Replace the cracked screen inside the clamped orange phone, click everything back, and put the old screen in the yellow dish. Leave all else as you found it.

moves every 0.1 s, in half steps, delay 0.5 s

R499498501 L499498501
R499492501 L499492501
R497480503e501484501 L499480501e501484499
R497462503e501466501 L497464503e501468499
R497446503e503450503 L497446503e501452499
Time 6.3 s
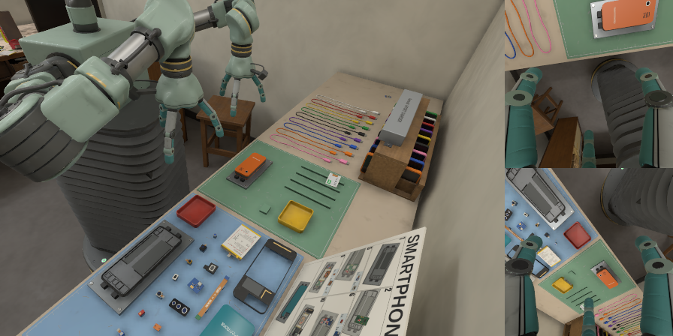C540 R465586382500600500520500598142t500418647i571541647m429541647e429552328 L494600458500600500480500402142t500582647i571459647m429459647e487545528

R497438503e503444503 L497438503e500444497
R497438503e503444503 L499438501e500444497
R499440501e503444503 L499440501e500446497
R499446501e501448501 L499446501e501450499
R499448501e503450500 L499448501e501452499
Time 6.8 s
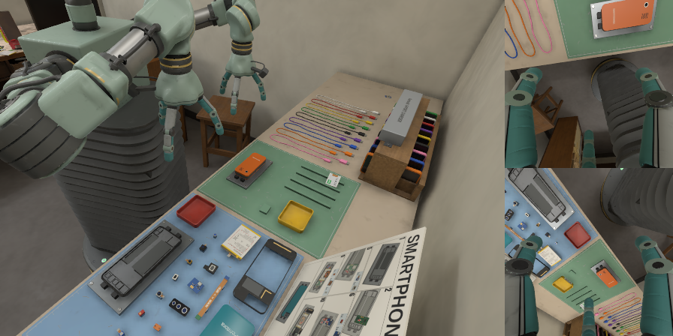C540 R465583382500600500520500598142t500418647i571541647m429541647e429549328 L495597458500600500480500402142t500582647i571459647m429459647e487543528

R499452501e503454500 L499452501e501454499
R499462501e504464499 L497464503e504462499
Re503478500 L497480503
R497492503
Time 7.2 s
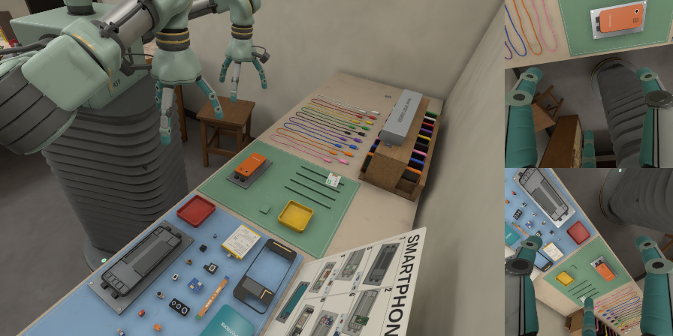C540 R465572382500600500520500598142t500418647i571541647m429541647e429539328 L494586458500600500480500402142t500582647i571459647m429459647e487533528

hold
hold
hold
hold
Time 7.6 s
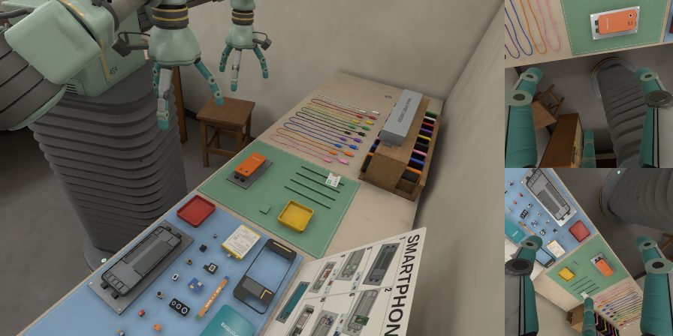C540 R465564382500600500520500598142t500418647i571541647m429541647e429530328 L494578458500600500480500402142t500582647i571459647m429459647e487524528

B500500499
B501502494
B502506485
B503510473
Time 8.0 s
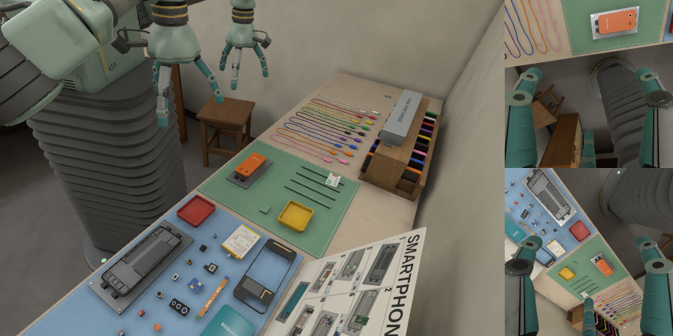C540 R465563382500600500520500598142t500418647i571541647m429541647e429529328 L495578458500600500480500402142t500582647i571459647m429459647e487523528

B504513463
B505516453
B506520445
B507523436
B508525430
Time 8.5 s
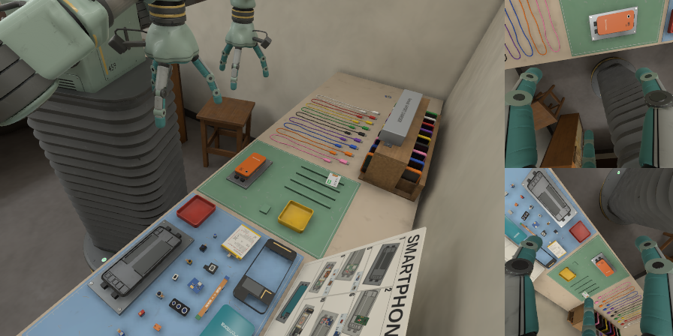C540 R464563381500600500522500598142t500418647i571541647m429541647e427529328 L495577456500600500478500402142t500582647i571459647m429459647e489523527

B509526425
B510527421
B511528418
B511529417
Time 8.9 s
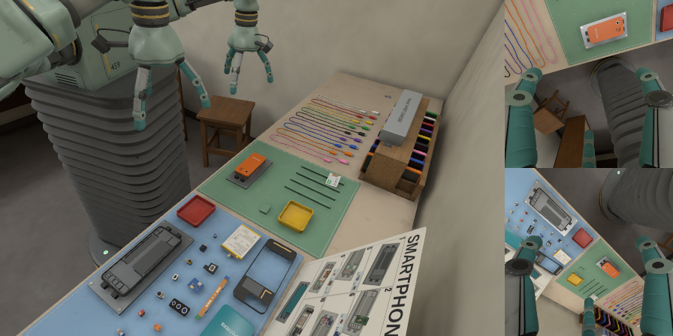C540 R457563377500600500534500594142t500418647i571541647m429541647e413529329 L497578448500600500466500406142t500582647i571459647m429459647e501523518

B510529418
B510528420
B509527423
B509525427
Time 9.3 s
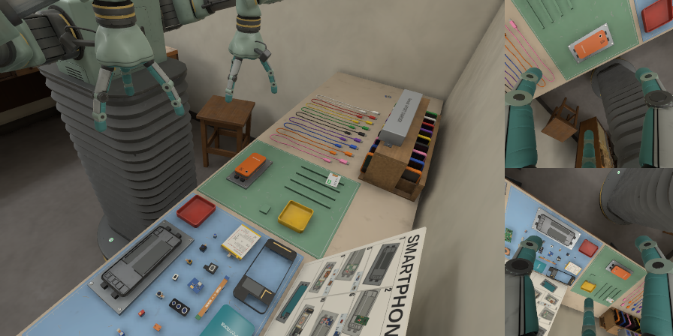C540 R444563372500600500554500584142t500418647i571541647m429541647e391529335 L499577433500600500446500416142t500582647i571459647m429459647e517523501

B508523434
B507521441
B505518450
B505514459
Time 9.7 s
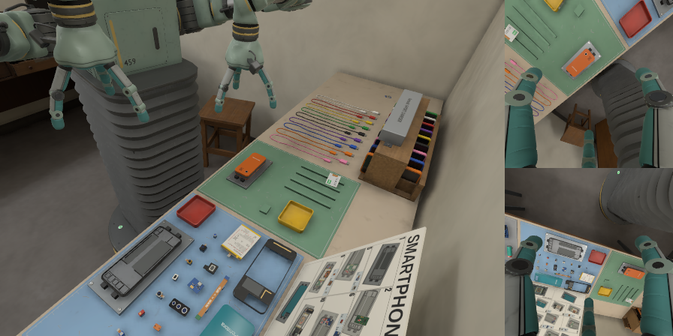C540 R429563370500600500572500569142t500418647i571541647m429541647e369529346 L497578416500600500428500431142t500582647i571459647m429459647e530523478

B504511469
B502507479
B500503490
hold
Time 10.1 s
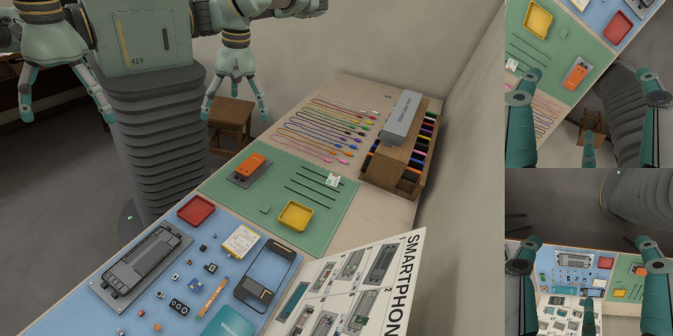C540 R417563371500600500584500554142t500418647i571541647m429541647e353529360 L492578403500600500416500446142t500582647i571459647m429459647e537523457

hold
hold
hold
hold
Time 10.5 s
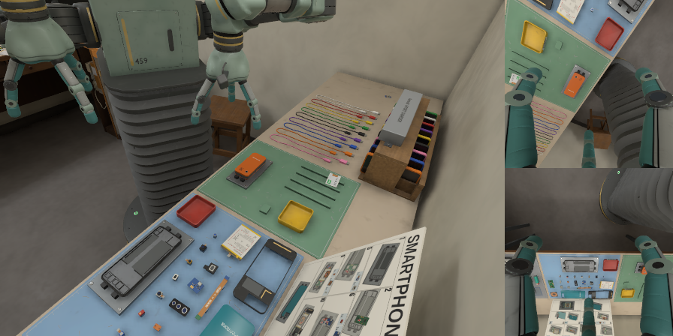C540 R411563373500600500589500545142t500418647i571541647m429541647e346529368 L489578397500600500411500455142t500582647i571459647m429459647e539523446

L500498503
hold
hold
L504508507500496500500t500493500i494503500m506503500
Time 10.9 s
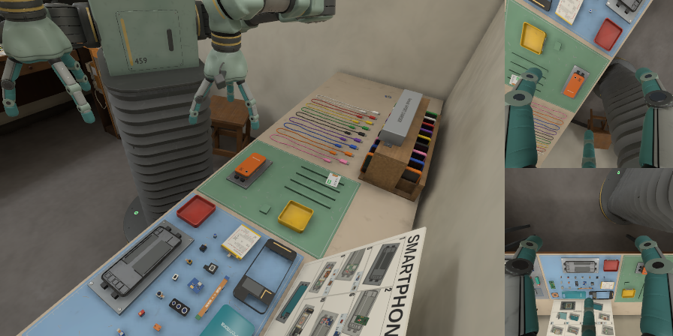C540 R410563373500600500589500545142t500418647i571541647m429541647e345529368 L488577397500600500411500455142t500582647i571459647m429459647e539523446

L508520511500492500500t500488500i489506500m511506500
L512530516500490500500t500489500i490506500m510506500
L512534516500488500500t500491500i491506500m509506500
L512534516500488500500t500494500i491506500m509506500
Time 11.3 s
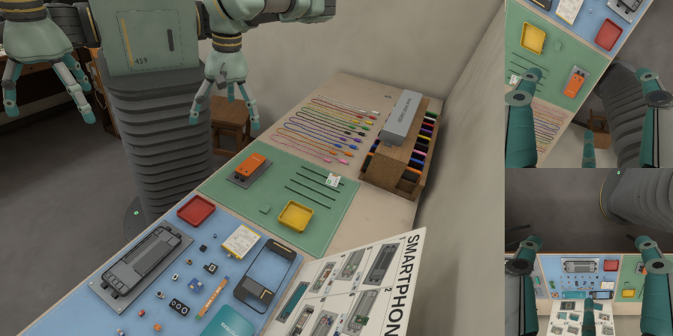C540 R410563373500600500589500545142t500418647i571541647m429541647e345529368 L488577397500600500411500455142t500582647i571459647m429459647e539523446

L512534516500488500500t500495500i490505500m510505500
L512534516500488500500t500495500i490505500m510505500
L512534516500488500500t500493500i490505500m510505500
L512534516500488500500t500492500i490506500m510506500
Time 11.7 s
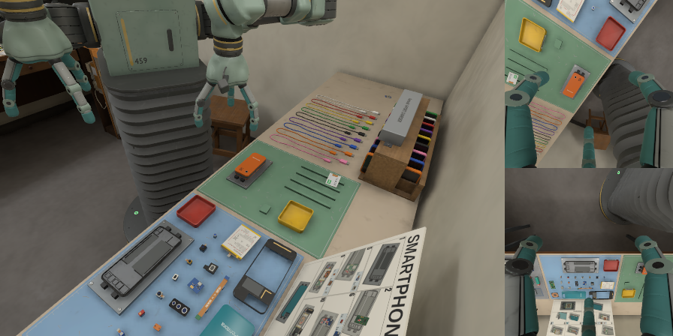C540 R410563373500600500589500545142t500418647i571541647m429541647e345529368 L489581398500600500412500452125t500571647i561465647m439465647e540525447

L512534516500488500500t500492500i490506500m510506500
L512534516500486500500t500492500i490506500m510506500
L511534517499488499500t500492500i496503500m504503500
L511534517497488500500t500492500i496503500m504503500
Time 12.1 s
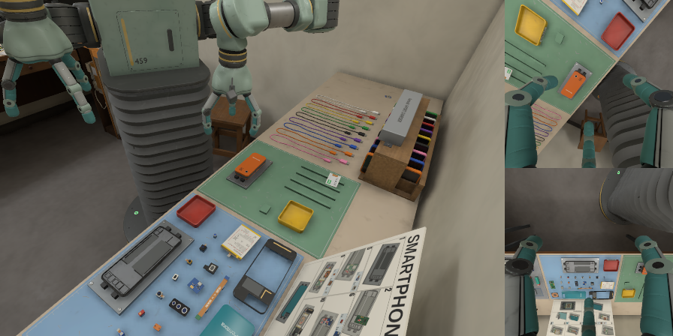C540 R410563373500600500589500545142t500418647i571541647m429541647e345529368 L492587401500600501416500445103t500563647i550471647m450471647e543530448

L511534517499488501500t500489500
L512534516500488500500t500496499i492505498m508505498
L512534516500488500500t500482495i475514491m525514491
L512534516500488500500t500495499i495503499m505503499
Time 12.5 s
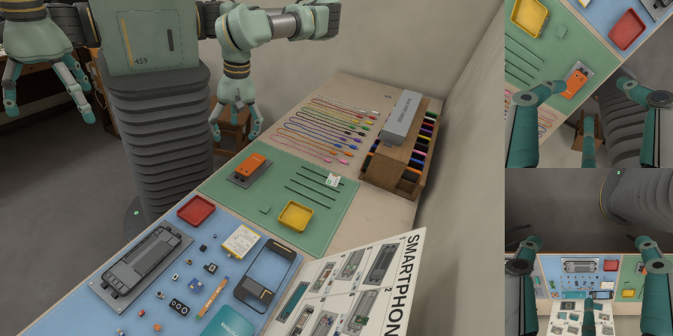C540 R410563373500600500589500545142t500418647i571541647m429541647e345529368 L494593403500600501421500439078t500553647i538478647m462478647e545534450

L512534516500488500500t500500501i508495502m492495502
L512534516500486500500
L512534516500486500500
L511534517500488500500
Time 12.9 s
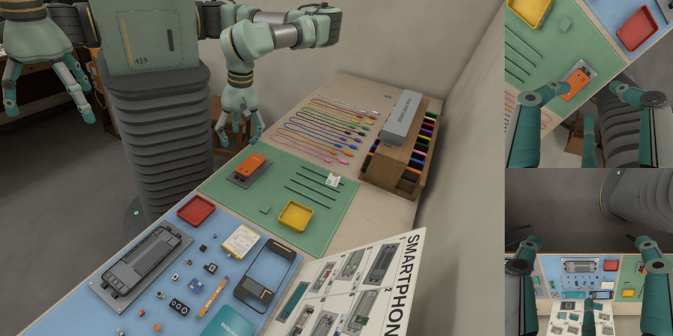C540 R410563373500600500589500545142t500418647i571541647m429541647e345529368 L496600405500600500425500433063t500542647i533481647m467481647e548539453

L512534516500488500500
L512534516500488500500
L512534516500488500500
L511534514500488500500
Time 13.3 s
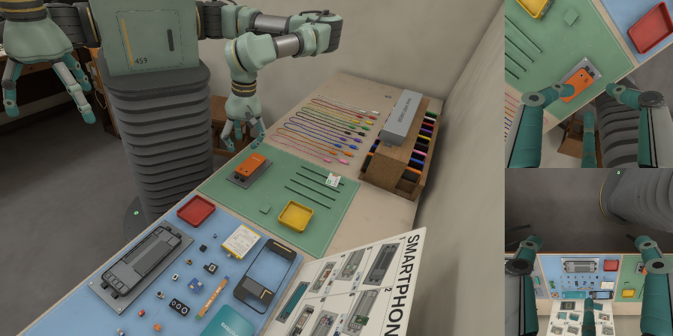C540 R410563373500600500589500545142t500418647i571541647m429541647e345529368 L498606408500600500431500428056t500538646i531482646m469482646e550544455

L511534514499488499500
L511532514499488499500
L510528516500490500500
L505518511500492500500
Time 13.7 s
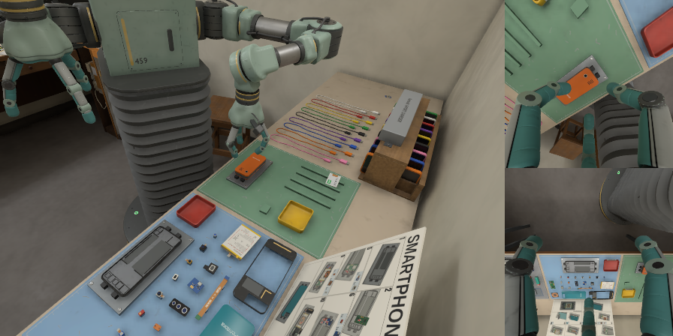C540 R410563373500600500589500545142t500418647i571541647m429541647e345529368 L500613410500600500437500423061t500539646i534481646m466481646e552548458

L503508506
hold
hold
hold
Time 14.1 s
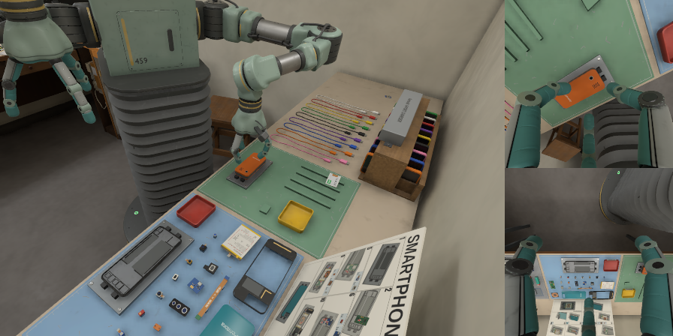C540 R411563373500600500589500545142t500418647i571541647m429541647e345529368 L503619412500600500443500418061t500539646i534481646m466481646e553553461

hold
L499496504
hold
hold
hold
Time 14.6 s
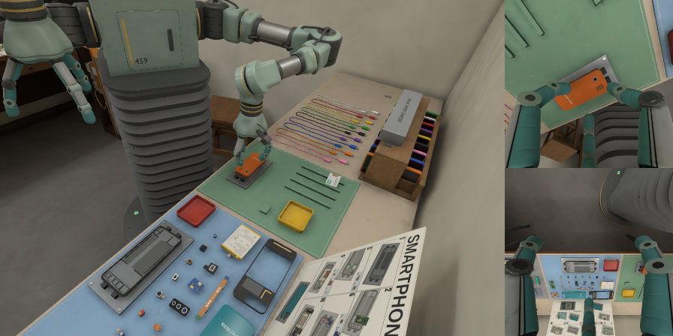C540 R411563373500600500589500545142t500418647i571541647m429541647e345529368 L503622414500600500445500416061t500539646i534481646m466481646e554554462

L499510501
L497524500499502501500
L497536500
L499538501
L499532501500500500500
L499524504
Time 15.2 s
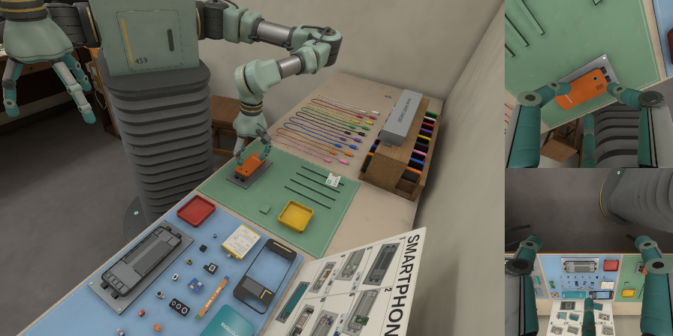C540 R411563373500600500589500545142t500418647i571541647m429541647e345529368 L503622414500600500445500416061t500539646i534481646m466481646e554554462

hold
hold
L499498501
Lt500496500i497502500m503502500
